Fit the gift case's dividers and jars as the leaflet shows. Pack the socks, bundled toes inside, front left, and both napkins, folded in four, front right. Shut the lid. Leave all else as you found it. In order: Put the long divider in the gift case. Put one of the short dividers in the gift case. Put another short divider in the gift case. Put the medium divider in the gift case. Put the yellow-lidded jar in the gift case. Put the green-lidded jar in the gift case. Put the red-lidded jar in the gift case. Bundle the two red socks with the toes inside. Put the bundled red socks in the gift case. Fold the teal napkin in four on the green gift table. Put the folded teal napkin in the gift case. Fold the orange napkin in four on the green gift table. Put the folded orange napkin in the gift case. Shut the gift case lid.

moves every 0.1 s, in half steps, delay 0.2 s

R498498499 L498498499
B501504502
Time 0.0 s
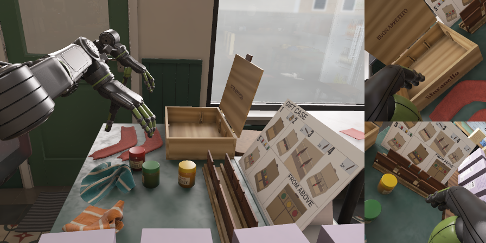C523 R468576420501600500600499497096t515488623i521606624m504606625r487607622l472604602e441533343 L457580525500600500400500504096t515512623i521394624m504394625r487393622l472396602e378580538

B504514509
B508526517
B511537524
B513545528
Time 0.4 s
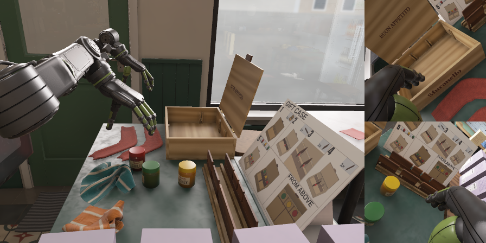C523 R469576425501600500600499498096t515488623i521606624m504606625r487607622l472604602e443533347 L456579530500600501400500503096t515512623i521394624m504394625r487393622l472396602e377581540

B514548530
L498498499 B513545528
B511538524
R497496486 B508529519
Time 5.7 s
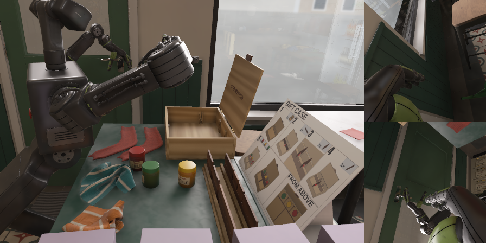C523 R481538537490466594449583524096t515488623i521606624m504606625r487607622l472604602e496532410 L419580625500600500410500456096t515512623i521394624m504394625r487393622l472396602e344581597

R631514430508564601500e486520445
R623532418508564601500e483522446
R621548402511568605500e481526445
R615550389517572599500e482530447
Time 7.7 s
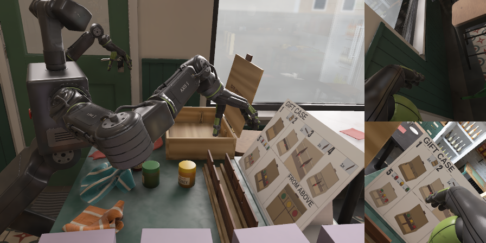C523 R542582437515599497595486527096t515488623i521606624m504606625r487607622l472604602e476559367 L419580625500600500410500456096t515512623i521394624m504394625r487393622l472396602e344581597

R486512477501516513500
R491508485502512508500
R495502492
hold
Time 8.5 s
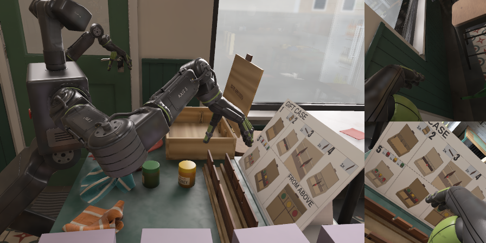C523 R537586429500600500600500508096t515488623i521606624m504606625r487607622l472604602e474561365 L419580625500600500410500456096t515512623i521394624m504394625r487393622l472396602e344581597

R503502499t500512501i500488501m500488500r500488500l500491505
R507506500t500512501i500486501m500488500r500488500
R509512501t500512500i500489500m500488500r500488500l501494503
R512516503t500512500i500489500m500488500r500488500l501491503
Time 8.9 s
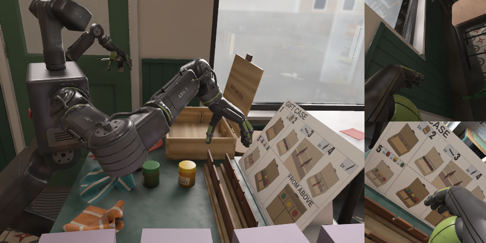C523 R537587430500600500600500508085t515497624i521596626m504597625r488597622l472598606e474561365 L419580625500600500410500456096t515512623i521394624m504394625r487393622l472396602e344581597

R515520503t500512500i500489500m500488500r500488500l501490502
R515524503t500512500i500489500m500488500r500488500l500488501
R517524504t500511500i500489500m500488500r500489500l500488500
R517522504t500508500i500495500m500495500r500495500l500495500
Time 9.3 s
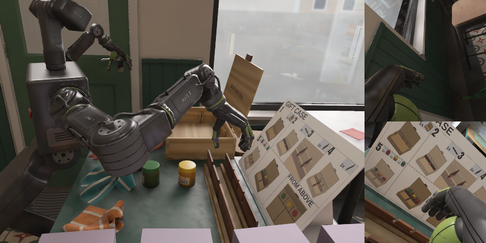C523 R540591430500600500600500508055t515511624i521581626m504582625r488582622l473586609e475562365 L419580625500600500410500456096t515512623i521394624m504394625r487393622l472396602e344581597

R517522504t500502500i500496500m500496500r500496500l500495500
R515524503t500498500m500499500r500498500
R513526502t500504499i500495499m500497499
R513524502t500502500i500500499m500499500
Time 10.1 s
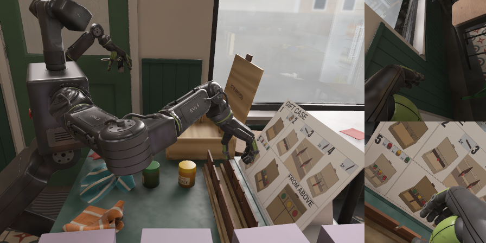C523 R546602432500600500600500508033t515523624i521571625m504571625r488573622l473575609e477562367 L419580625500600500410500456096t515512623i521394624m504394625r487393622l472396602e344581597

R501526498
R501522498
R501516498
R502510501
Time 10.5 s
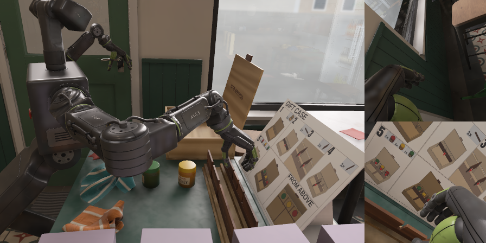C523 R547608432500600500600500508036t515521624i521572625m504572625r488573622l473575609e477563367 L419580625500600500410500456096t515512623i521394624m504394625r487393622l472396602e344581597

hold
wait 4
R499498497
hold
hold
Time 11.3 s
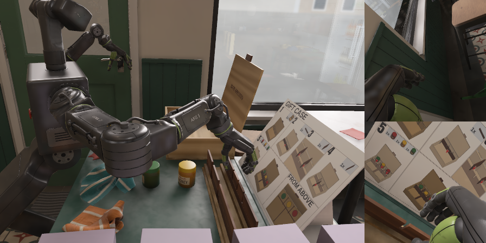C523 R547610432500600500600500508036t515521624i521572625m504572625r488573622l473575609e477564367 L419580625500600500410500456096t515512623i521394624m504394625r487393622l472396602e344581597

R500498500
hold
Rt500505500i500497500m500495500r500495500l500495500
R501504498
R501512498i500497500
R501522498t500503500i500499500m500499500
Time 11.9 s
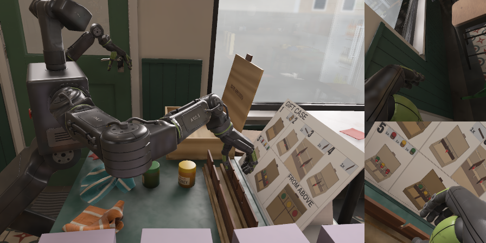C523 R547610432500600500600500508031t515524624i521571625m504570625r488570622l473572609e477564367 L419580625500600500410500456096t515512623i521394624m504394625r487393622l472396602e344581597

R501528498t501510497i500495499m500498499
R499532497t500503499i500499500m500499500
R499532497t500507498i500497499m500497499
R501524498t499497501i500502500m500501500
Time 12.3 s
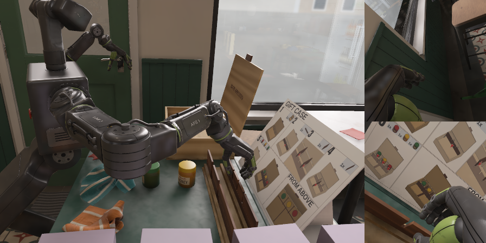C523 R548615431500600500600500508020t516532623i521567624m504567625r488568622l473570609e477565367 L419580625500600500410500456096t515512623i521394624m504394625r487393622l472396602e344581597

R501514498t499494502i500501501m500501501
R500506500
hold
hold
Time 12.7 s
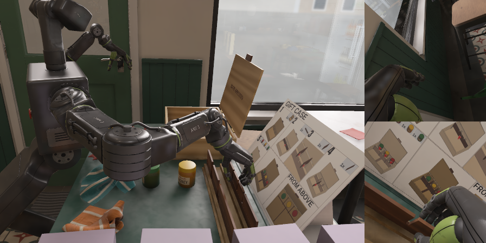C523 R548620431500600500600500508024t515529624i521568625m504567625r488568622l473570609e477566367 L419580625500600500410500456096t515512623i521394624m504394625r487393622l472396602e344581597

hold
Rt500506500i500495500m500494500r500495500l500495500
hold
Rt500506500i500495500m500494500r500495500l500495500
Rt500505500i500495500m500494500r500495500l500495500
Rt500505500i500495500m500494500r500495500l500495500
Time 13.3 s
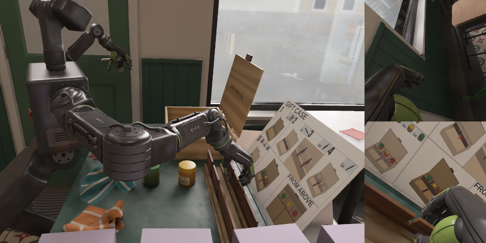C523 R548620431500600500600500508017t515531625i521564625m504563626r488564622l472566609e477566367 L419580625500600500410500456096t515512623i521394624m504394625r487393622l472396602e344581597

Rt500505500i500494500m500494500r500495500l500495500
Rt500505500i500494500m500494500r500495500l500495500
Rt500501500i500494500m500499500r500495500l500495500
Rt500503499i500498500m500498499r500492500l500492500
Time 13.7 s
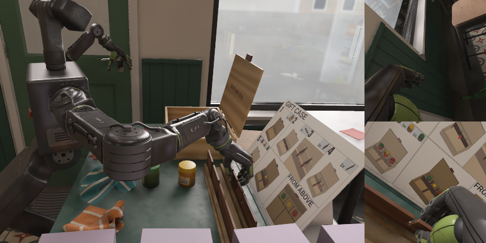C523 R548620431500600500600500508005t515536625i521558626m504556626r488558622l472560609e477566367 L419580625500600500410500456096t515512623i521394624m504394625r487393622l472396602e344581597

Rt502519493i499493497m500494497
Rt504533484i499486493m501491495r501495498
Rt506542477i499481490m501489494r501492496
Rl501497499
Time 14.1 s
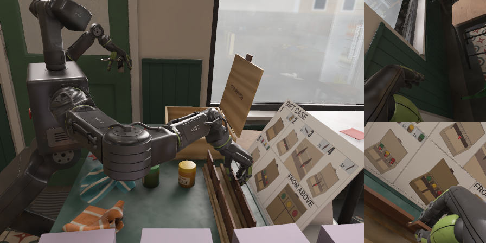C523 R548620431500600500600500508002t515536625i521553626m504554626r487553623l472552609e477566367 L419580625500600500410500456096t515512623i521394624m504394625r487393622l472396602e344581597

Rm500489494
hold
hold
R501496498r502492496
R501492498
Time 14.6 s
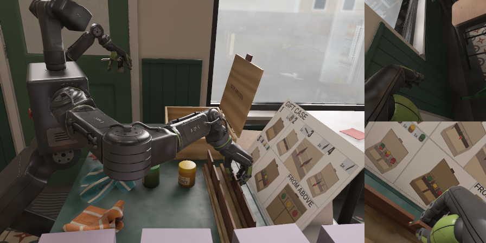C523 R548620431500600500600500509000t514538625i519553625m503553625r486552623l471551609e477566367 L419580625500600500410500456096t515512623i521394624m504394625r487393622l472396602e344581597

R501486498
R500482500
R500478500
R500476500
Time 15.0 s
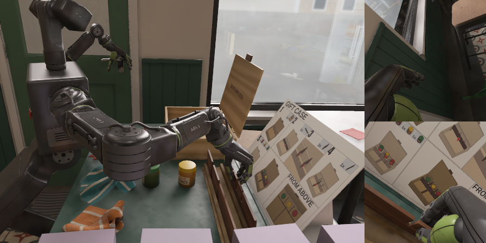C523 R548618431500600500600500509000t514538625i519553625m503553625r486552622l471551609e477566367 L419580625500600500410500456096t515512623i521394624m504394625r487393622l472396602e344581597

R500476500
R500476500t505538478i500479490m502490495
R500478500500502500500t503536479i500475488r501497499
R500482500
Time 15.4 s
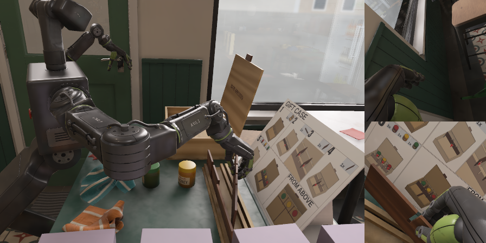C523 R548614431500600500600500508000t516541624i519556626m503553625r487549621l473549609e477565367 L419580625500600500410500456096t515512623i521394624m504394625r487393622l472396602e344581597

R500486500
R501490498t501536479i498476488m499488494r501495498
hold
hold
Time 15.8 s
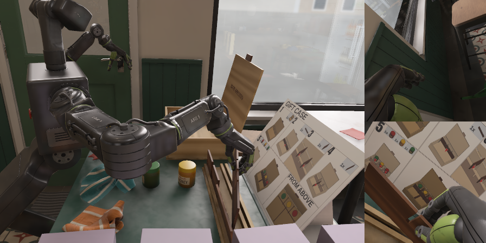C523 R548610431500600500600500507000t517541624i521556626m505553626r487550622l473549609e477564367 L419580625500600500410500456096t515512623i521394624m504394625r487393622l472396602e344581597

hold
R500494500498496499500
R497490501499492497500
R497482501499488494500
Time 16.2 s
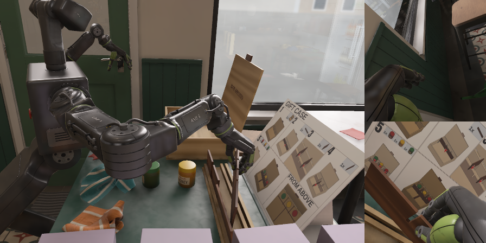C523 R548610431500600500600500507000t517541624i521556626m502552625r488549621l473549609e477564367 L419580625500600500410500456096t515512623i521394624m504394625r487393622l472396602e344581597

R498476499499486494500t500536480i498475488m503490495
R497468501497484493500
R495462504497480493500
R492456509499482494500
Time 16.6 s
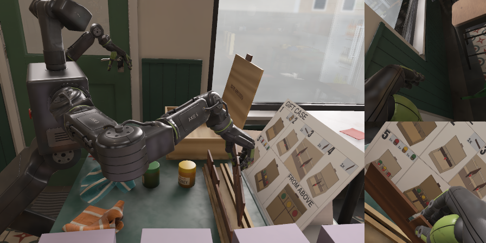C523 R547606431504600499598496517000t517541624i521556626m504553626r488549622l473549609e476565366 L419580625500600500410500456096t515512623i521394624m504394625r487393622l472396602e344581597

R493450514499484497500
R493454526500488500500t499536480r501494497e511478512
R492464538500492500500
R492478549500496500500
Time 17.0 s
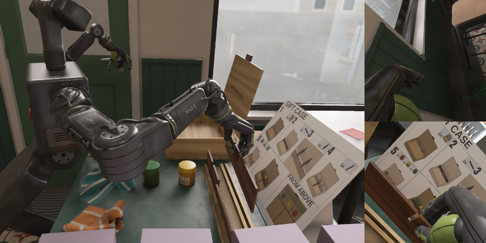C523 R546596434508600499595493530000t517540624i522556626m505553626r487549622l473549609e475564365 L419580625500600500410500456096t515512623i521394624m504394625r487393622l472396602e344581597

R492492559
R492498564
R492498564t498536480
R492500564
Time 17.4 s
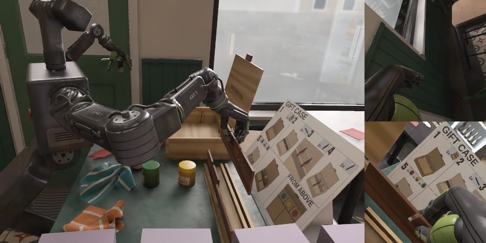C523 R544592446507600499594493532000t517540624i522556626m505553626r487549622l473549609e480559370 L419580625500600500410500456096t515512623i521394624m504394625r487393622l472396602e344581597

R492498564e530470541
R493498562
R493498562
R492500564
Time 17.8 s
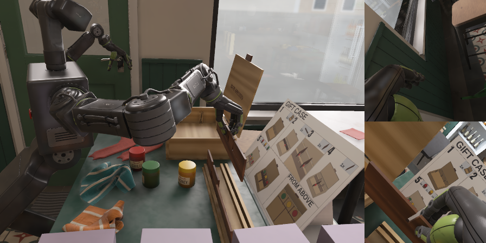C523 R542592460507600499594493532000t517540624i522556626m505553626r487549622l473549609e487553379 L419580625500600500410500456096t515512623i521394624m504394625r487393622l472396602e344581597

R492498564t497536480
R493496562
R491498561e522478555
R491498561e521480556
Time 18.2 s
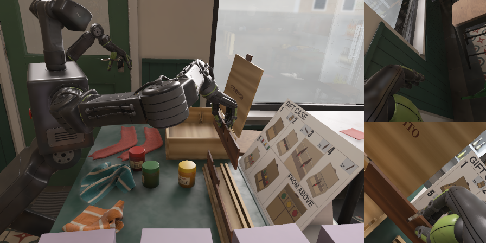C523 R540592474507600499594494532000t517540624i522556626m505553626r487549622l473549609e494548390 L419580625500600500410500456096t515512623i521394624m504394625r487393622l472396602e344581597

R493498562e519484558
R493498562e517484559
R490498563e514486559
R490498563e513490561
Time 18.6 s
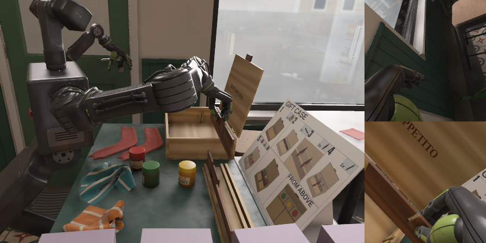C523 R539592489507600499594494532000t517540624i522556626m505553626r487549622l473549609e499544403 L419580625500600500410500456096t515512623i521394624m504394625r487393622l472396602e344581597

R491498561t496536480i497475487r502493496e510492561
R491498561e507492562
R493498562e506494561
R494496561r501495497e503496562
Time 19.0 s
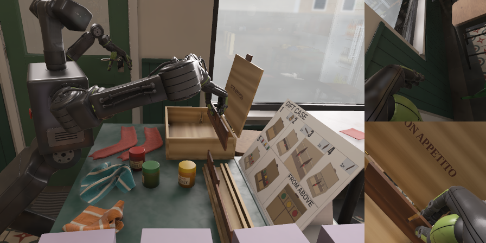C523 R537593501507600498594494532000t517540624i522556626m505553626r488549622l473549609e502542417 L419580625500600500410500456096t515512623i521394624m504394625r487393622l472396602e344581597

R492496559e500498562
R491498561e497498563
R490498563
R491498561
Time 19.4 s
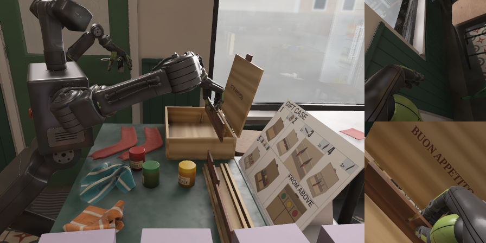C523 R535593517507600498594494532000t517540624i522556626m505553626r488549621l473549609e502541430 L419580625500600500410500456096t515512623i521394624m504394625r487393622l472396602e344581597

R492500559
R493504555t495536480
R494508546
R495508533
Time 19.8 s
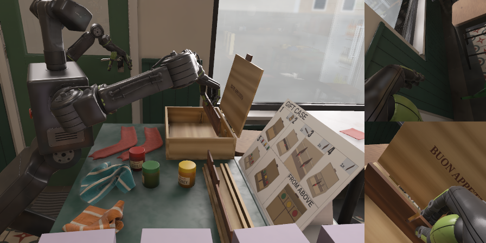C523 R533593532507600499594494532000t517540624i522556626m505553626r488549621l473549609e501542445 L419580625500600500410500456096t515512623i521394624m504394625r487393622l472396602e344581597

R497504519
R497502508
hold
hold
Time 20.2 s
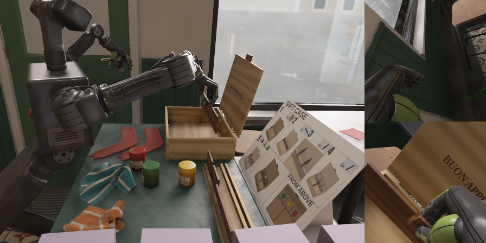C523 R533595539507600499594494532000t516540624i522556626m505553626r488549621l473549609e500544453 L419580625500600500410500456096t515512623i521394624m504394625r487393622l472396602e344581597

hold
R499496497
hold
R499496494
R499496494
hold
R499496497
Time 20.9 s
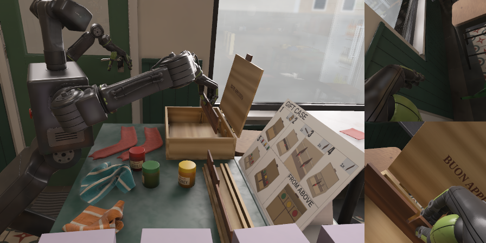C523 R533595538507600499594493532000t516540624i522556626m505553626r488549621l473549609e500544453 L419580625500600500410500456096t515512623i521394624m504394625r487393622l472396602e344581597

hold
Rt494535480
hold
R499500497
R498502499
R498504499498502499500e496496507
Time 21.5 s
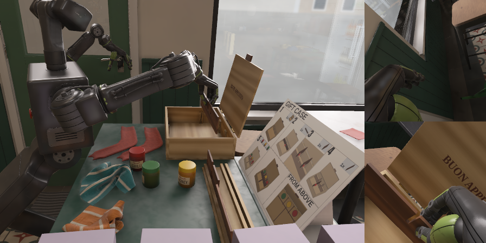C523 R533595538507600499594493532000t516540624i522556626m505553626r488550621l473549609e500544453 L419580625500600500410500456096t515512623i521394624m504394625r487393622l472396602e344581597

R499504497498504499500e495494508
R498502499
R497504498501502498500
R498506496
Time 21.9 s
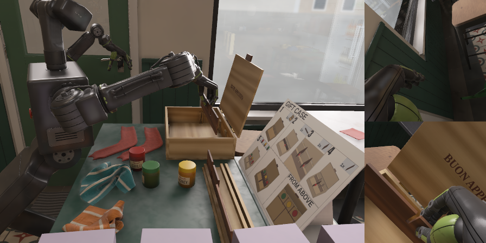C523 R533596538508600498595493531000t516540624i522555626m505553626r488550621l473549609e499543454 L419580625500600500410500456096t515512623i521394624m504394625r487393622l472396602e344581597

R499506497500502500500
R499506497
R499508497
R499508497
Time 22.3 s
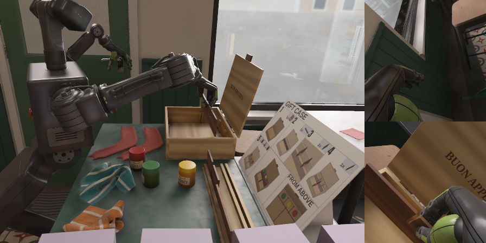C523 R533598539508600498595493530000t516540624i522555626m505553626r488550621l473549609e499544454 L419580625500600500410500456096t515512623i521394624m504394625r487393622l472396602e344581597

R499508497
R499508497
R499508497
R499506497
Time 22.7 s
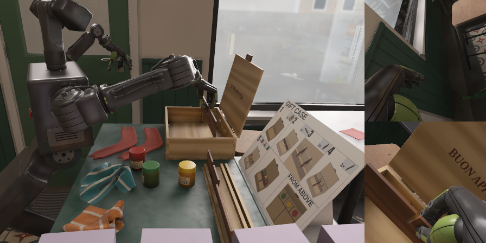C523 R533600539508600498595493529000t516540624i522555626m505553626r488550621l473549609e500545455 L419580625500600500410500456096t515512623i521394624m504394625r487393622l472396602e344581597

R498506496
R498506496
R499504497
hold
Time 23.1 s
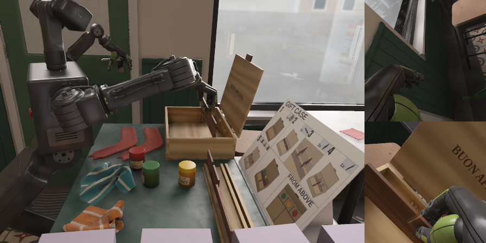C523 R533602539508600498595493529000t516540624i522555626m505553626r488550621l473549609e500546455 L419580625500600500410500456096t515512623i521394624m504394625r487393622l472396602e344581597

hold
hold
R498498499
hold
R499498497500502500500
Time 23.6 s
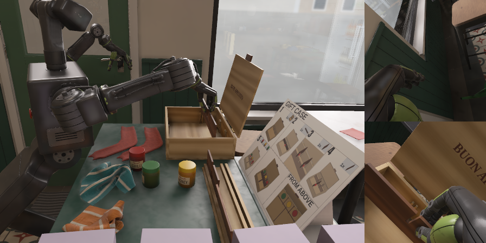C523 R533603539508600498595493529000t516540624i522555626m505553626r488550621l473549609e500547455 L419580625500600500410500456096t515512623i521394624m504394625r487393622l472396602e344581597

R499498497
hold
R499500497500502500500
R499502497
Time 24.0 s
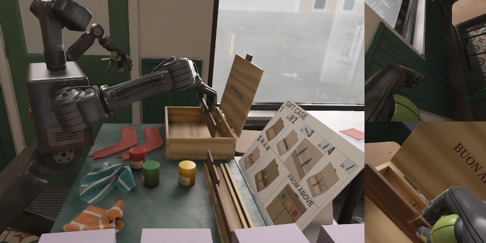C523 R533603539508600498596493529000t516540624i522555626m505553626r488550621l473549609e500547455 L419580625500600500410500456096t515512623i521394624m504394625r487393622l472396602e344581597

R499502497
R499502497
R498504496
R498504496
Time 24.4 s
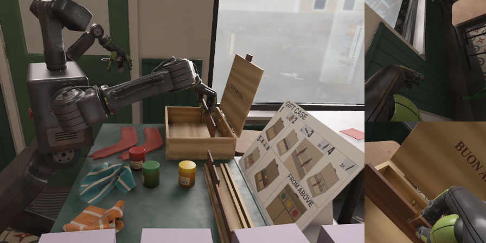C523 R533604539508600498596493528000t516540624i522555626m505553626r488550621l473549609e500547455 L419580625500600500410500456096t515512623i521394624m504394625r487393622l472396602e344581597

R499502497
R498502499
R498504499
R499504497
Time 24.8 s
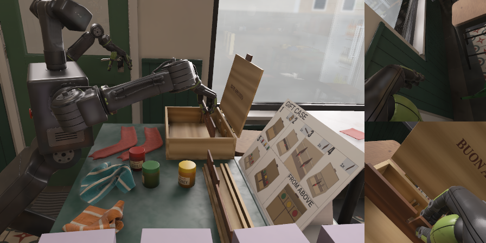C523 R533606539508600498596493528000t516540624i522555626m505553626r488550621l473549609e500548455 L419580625500600500410500456096t515512623i521394624m504394625r487393622l472396602e344581597

R499504497
R499504497
R499502497
R498500496
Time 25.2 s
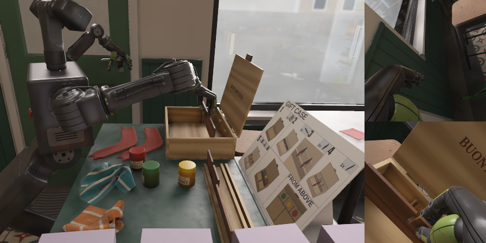C523 R533607539508600498596493528000t516540624i522555626m505553626r488550621l473549609e500549456 L419580625500600500410500456096t515512623i521394624m504394625r487393622l472396602e344581597

R498500496
R499500497
hold
hold
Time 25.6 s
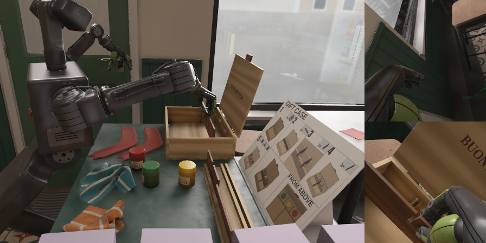C523 R532608539508600498596493528000t516540624i522555626m505553626r488550621l473549609e500549456 L419580625500600500410500456096t515512623i521394624m504394625r487393622l472396602e344581597

hold
R499498497
R499502497
R499506497
R499508497
R499508497
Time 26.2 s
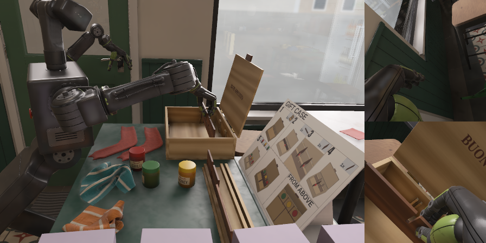C523 R533608539508600498596493528000t516540624i522555626m505553626r488550621l473549609e500550456 L419580625500600500410500456096t515512623i521394624m504394625r487393622l472396602e344581597

R499508497
R499508497
R499510497e497498508
R499510497e497498508
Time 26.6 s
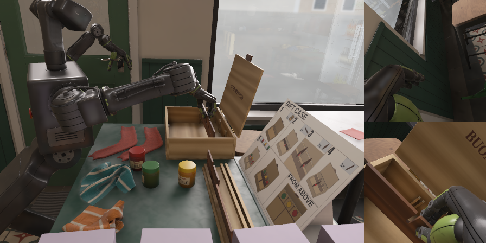C523 R533611539508600498596493528000t516540624i522555626m505553626r488550621l473549609e501551456 L419580625500600500410500456096t515512623i521394624m504394625r487393622l472396602e344581597

R498508499
R499508497
R499508497
R499508497
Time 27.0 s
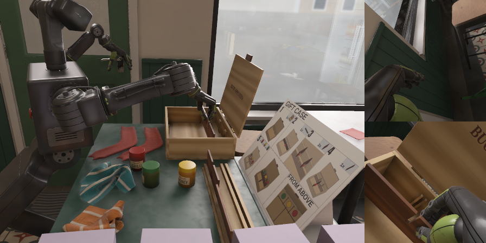C523 R533613539508600498596493528000t516540624i522555626m505553626r488550621l473549609e501551456 L419580625500600500410500456096t515512623i521394624m504394625r487393622l472396602e344581597

R499510497
R499508497
R499508497
R499508497
